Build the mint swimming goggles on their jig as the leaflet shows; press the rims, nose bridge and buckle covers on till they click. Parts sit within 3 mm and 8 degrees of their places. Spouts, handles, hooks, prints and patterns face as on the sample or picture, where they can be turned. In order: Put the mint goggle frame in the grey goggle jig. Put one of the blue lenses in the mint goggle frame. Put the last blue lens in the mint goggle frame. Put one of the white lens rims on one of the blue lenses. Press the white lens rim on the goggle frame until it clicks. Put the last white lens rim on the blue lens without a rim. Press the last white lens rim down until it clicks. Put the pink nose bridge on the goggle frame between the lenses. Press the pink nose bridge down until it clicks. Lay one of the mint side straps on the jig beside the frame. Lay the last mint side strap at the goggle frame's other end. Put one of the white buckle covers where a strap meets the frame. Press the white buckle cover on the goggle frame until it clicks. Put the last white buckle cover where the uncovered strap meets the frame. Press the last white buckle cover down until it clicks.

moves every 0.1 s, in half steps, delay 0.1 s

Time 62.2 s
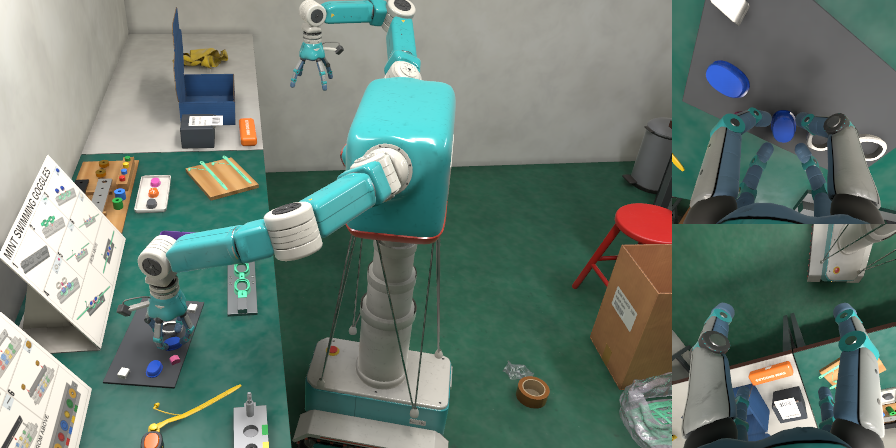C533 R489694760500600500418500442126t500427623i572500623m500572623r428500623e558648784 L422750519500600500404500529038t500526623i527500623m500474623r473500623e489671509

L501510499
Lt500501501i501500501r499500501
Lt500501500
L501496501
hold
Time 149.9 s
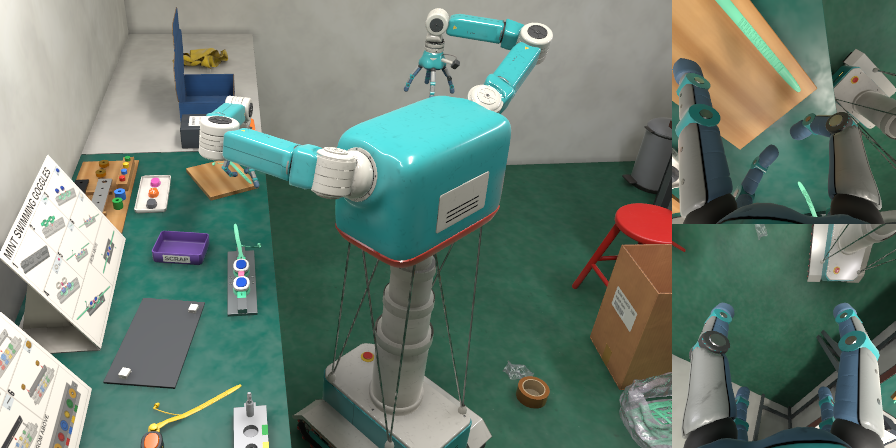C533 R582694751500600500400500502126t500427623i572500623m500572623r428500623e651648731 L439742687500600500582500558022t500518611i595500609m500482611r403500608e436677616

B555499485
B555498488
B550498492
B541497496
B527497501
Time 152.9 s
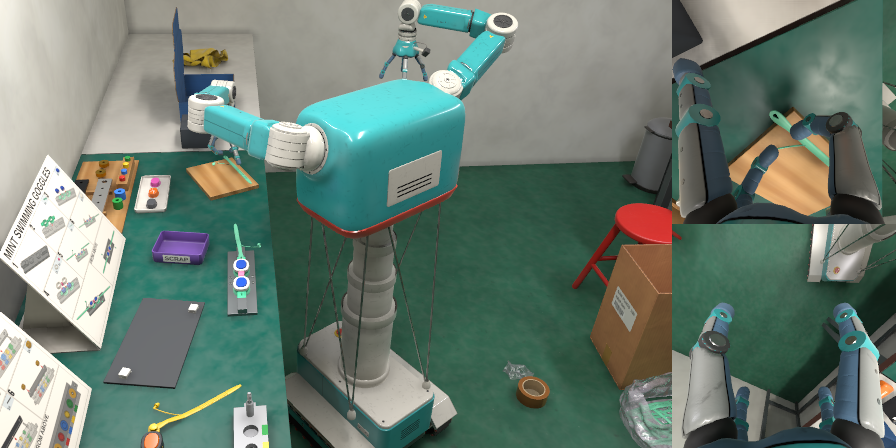C533 R565694776500600500400500507126t500427623i572500623m500572623r428500623e633648751 L423749732500600500585500553022t500518611i595500609m500482611r403500608e422682660

L504526501
L501520499
L501508499
L501500499
hold
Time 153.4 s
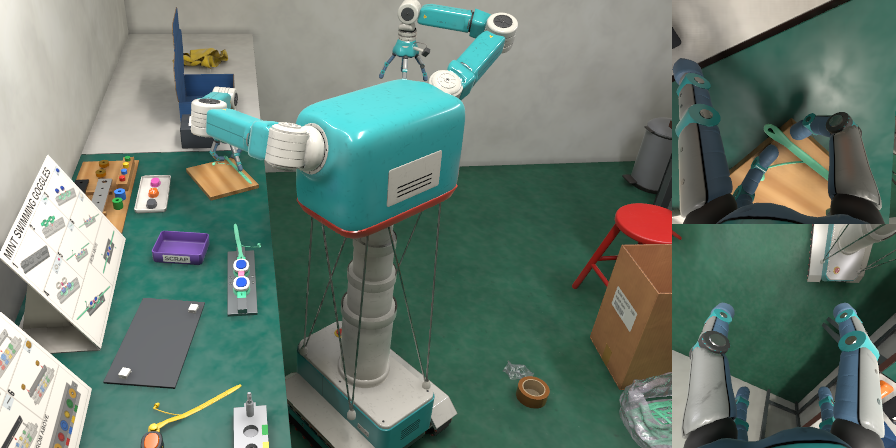C533 R565694776500600500400500507126t500427623i572500623m500572623r428500623e633648751 L424755732500600500585500553022t500518611i595500609m500482611r403500608e424686661

hold
Lt500496500i501500499m500504500
hold
L501498499t500496500m500505500
Lt500496500m500505500
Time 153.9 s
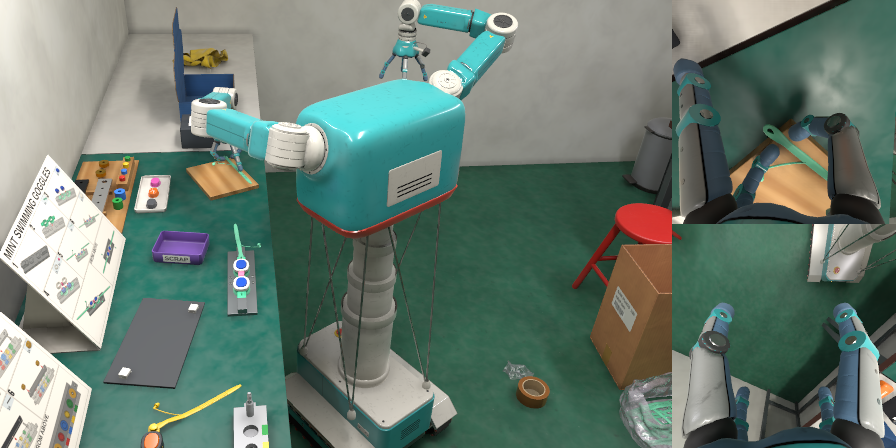C533 R565694776500600500400500507126t500427623i572500623m500572623r428500623e633648751 L424755732500600500585500553018t500516611i595500610m500484611r403500608e424686661

Lt500496500m500505500
Lt500496500m500505500
Lt500496500m500505500
Lt500501500m500501500
Lt500498498i500500499m500504497r503500502
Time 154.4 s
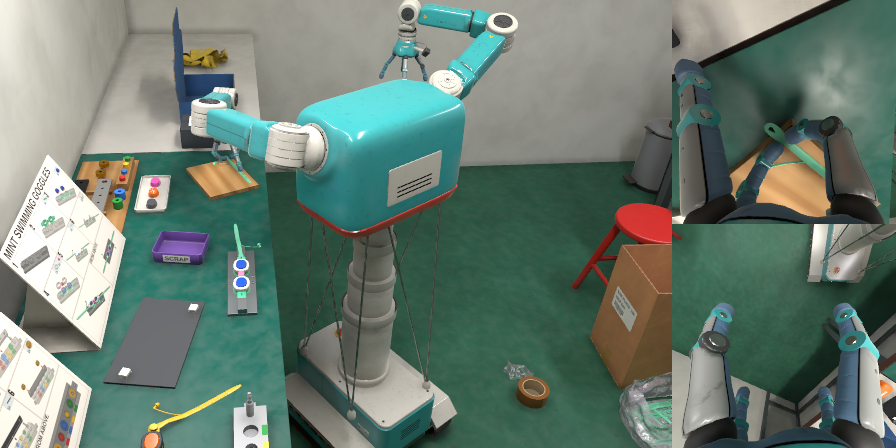C533 R565694776500600500400500507126t500427623i572500623m500572623r428500623e633648751 L424754732500600500585500553007t500510611i595500610m500490612r403500608e424686661

Lt500497497i497500502m500505495r505500504
Lt500496497i495500504m500505496r505500504
Lt500496498i496500503r505500504
Li498500502r505500504
Lr505500504
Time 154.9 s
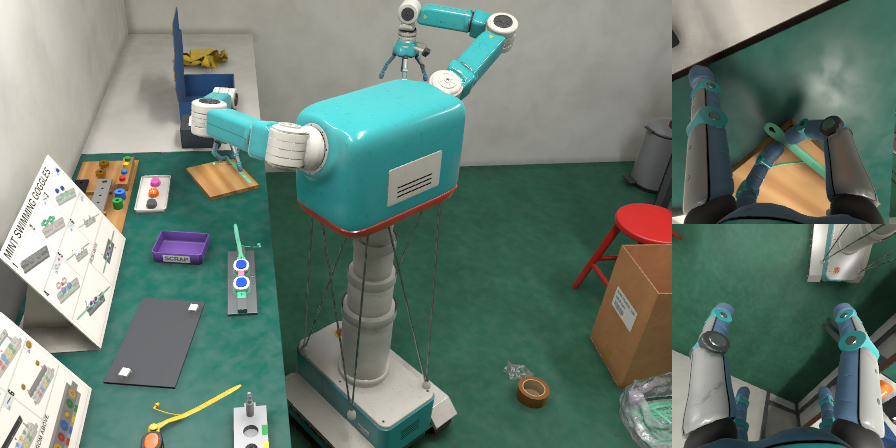C533 R565694776500600500400500507126t500427623i572500623m500572623r428500623e633648751 L424755732500600500585500553007t500511611i588500615m500490611r406500610e424686661

hold
Li501500499r497500497
Li501500499
Lr497500497
Lr498500498
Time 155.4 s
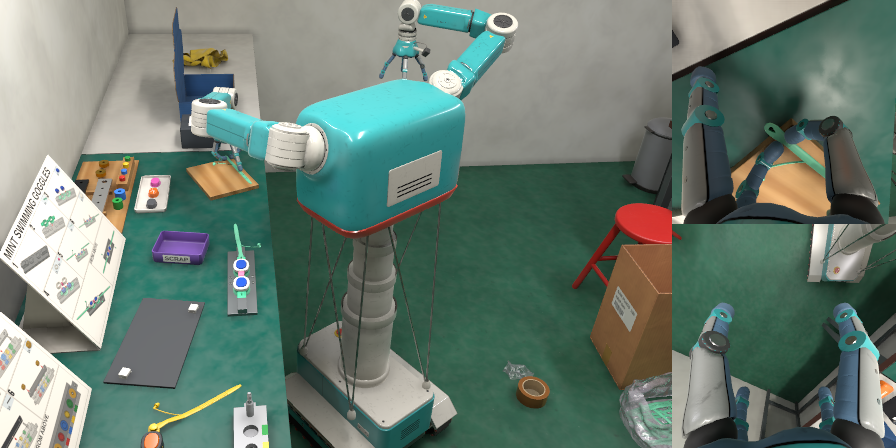C533 R565694776500600500400500507126t500427623i572500623m500572623r428500623e633648751 L424755732501600500585500553007t500510611i587500616m500490611r405500609e424686661

Li501500499
Li502500499
Lr499500500
hold
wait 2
L500486500i503500497r498500498
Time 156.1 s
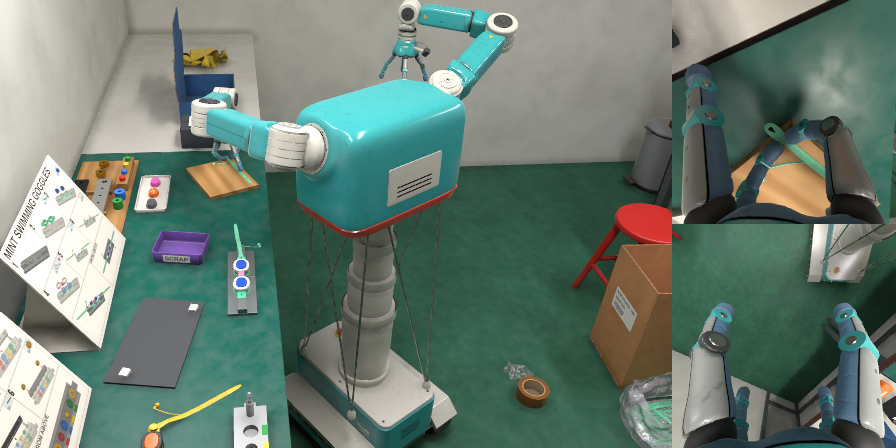C533 R565694776500600500400500507126t500427623i572500623m500572623r428500623e633648751 L424755732500600500585500553007t500510611i590500614m500490611r402500607e424686661

L501468499
L501438493501504501500
L502416483501510501500
L500402465501516501500r499500499
L501402449501522501500
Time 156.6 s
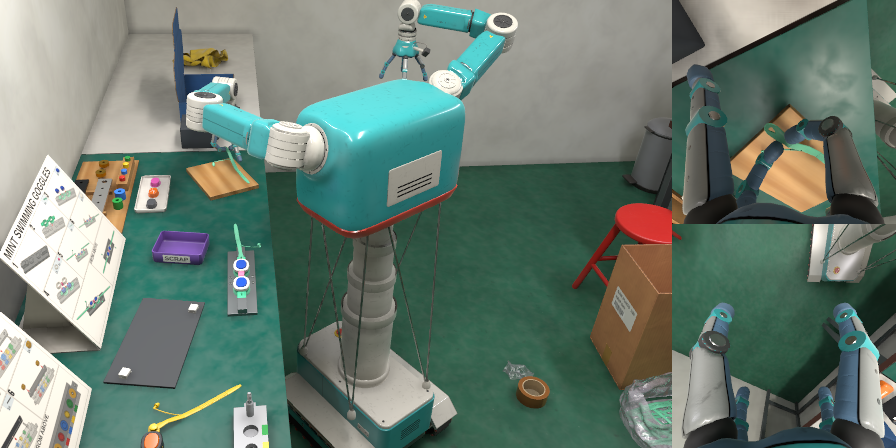C533 R565694776500600500400500507126t500427623i572500623m500572623r428500623e633648751 L424743731500600501586500550007t500510611i589500614m500490611r400500605e421679658

L502404439504526501500
L503408435504530501500
L503414426503532500500
L504422419503534500500
L503436408504534501500
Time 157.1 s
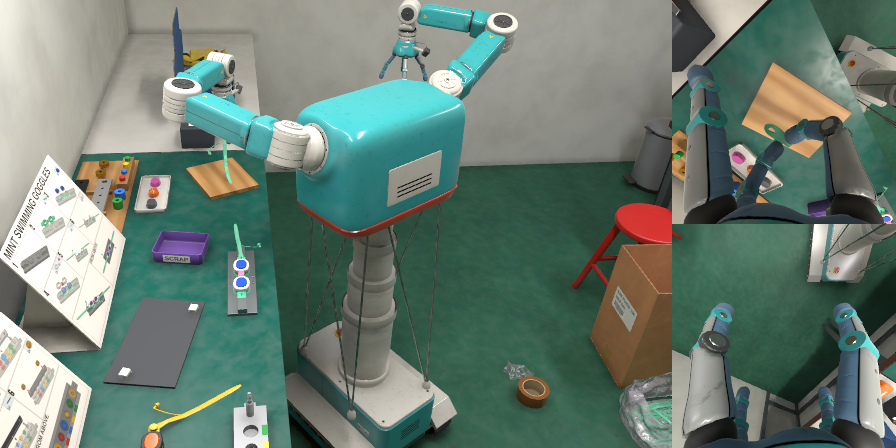C533 R565695776500600500400500507126t500427623i572500623m500572623r428500623e633648751 L425719714499600505596500527007t500510611i589500614m500490611r400500605e410665641

L503452399504534501500
L504472392504532498500
L504486389503532497500
L504494387504530498500
L502496388503528500500
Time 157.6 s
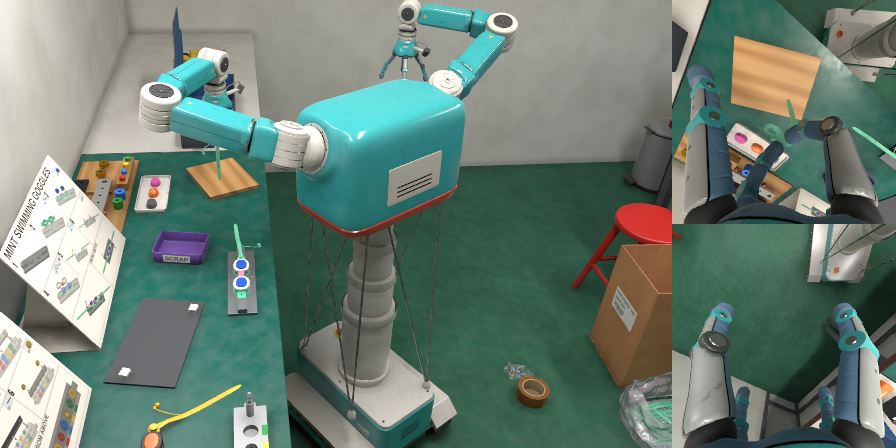C533 R565695776500600500400500507126t500427623i572500623m500572623r428500623e633648751 L425708691500600509600500499007t500510611i589500614m500490611r400500605e404659613

L504498395501522499500
L503498405501518499500
L503498429
L502498456
L501496482
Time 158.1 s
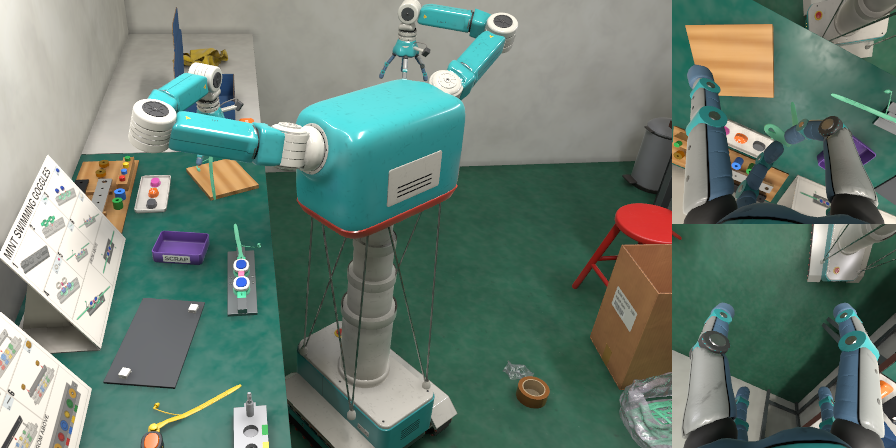C533 R565694776500600500400500507126t500427623i572500623m500572623r428500623e633648751 L425708663502599512598500478007t500510611i589500614m500490611r400500605e407657585

L500496494
hold
hold
B497500504
B488500515
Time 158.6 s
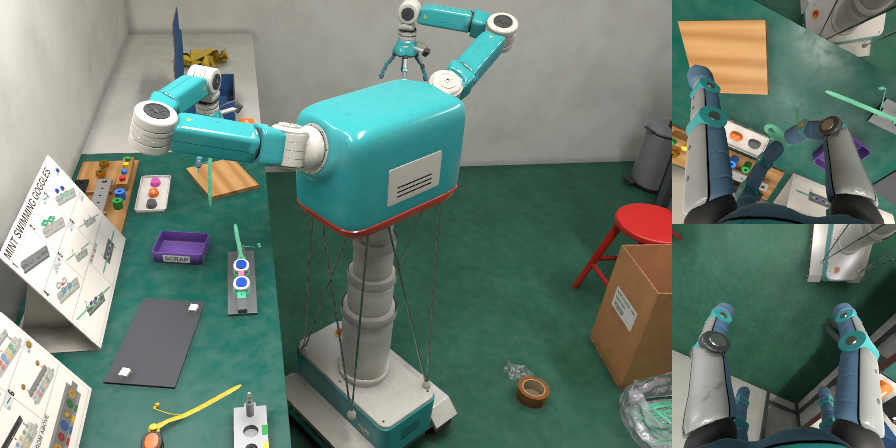C533 R565694776500600500400500507126t500427623i572500623m500572623r428500623e633648751 L426708659503599512598500478007t500510611i589500614m500490611r400500605e408657582

B476499532
R504494493 B465500547
L504496493 B456500558
R500498500 B451501571
R499498499 B450501577
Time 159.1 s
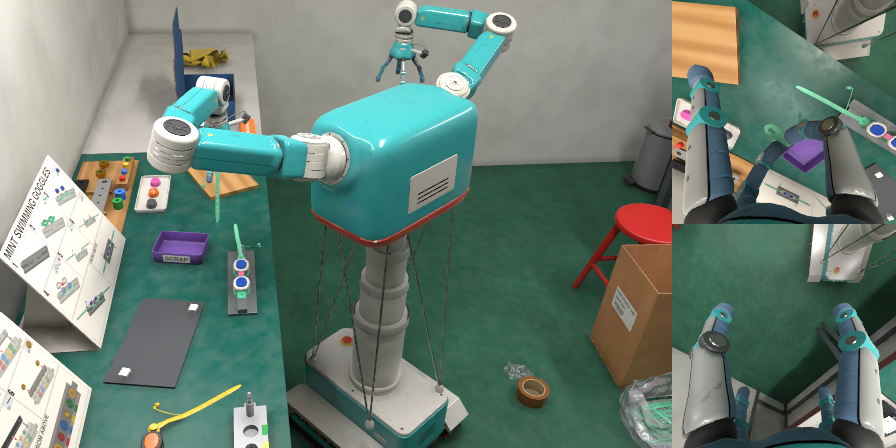C533 R561694768500600500400500496126t500427623i572500623m500572623r428500623e631648752 L435708637501599512599500489007t500510611i589500614m500490611r400500605e427657559

B453502578
L500498500 B458503576
B467504569
B478505558
hold
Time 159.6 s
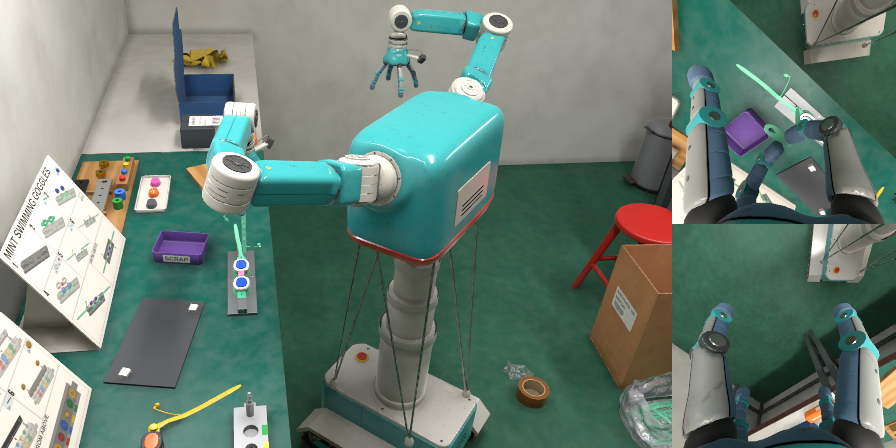C533 R555694754500600500402500478126t500427623i572500623m500572623r428500623e627648750 L455708602499599512600500507007t500510611i589500614m500490611r400500605e460657524

L496500504
R500500503
R506498503 L502496504
hold
hold
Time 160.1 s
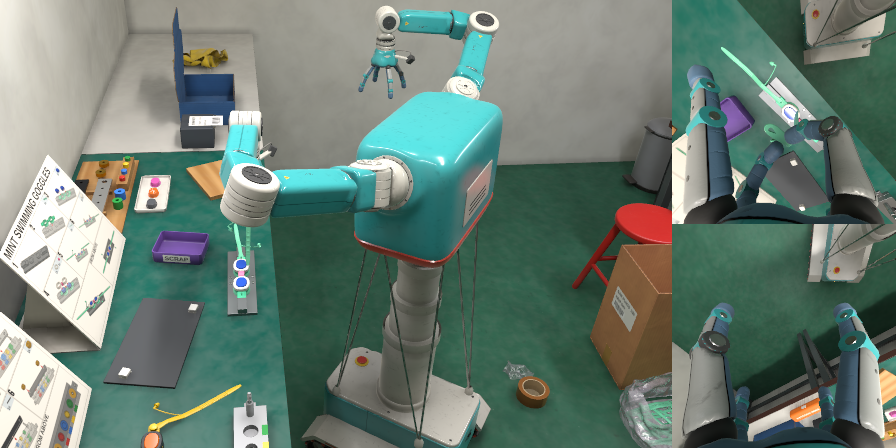C533 R546695752500600500404500471126t500427623i572500623m500572623r428500623e619648753 L458709594498599512599500514007t500510611i589500614m500490611r400500605e469657515

hold
hold
hold
L499498486 B500500500
L496498469
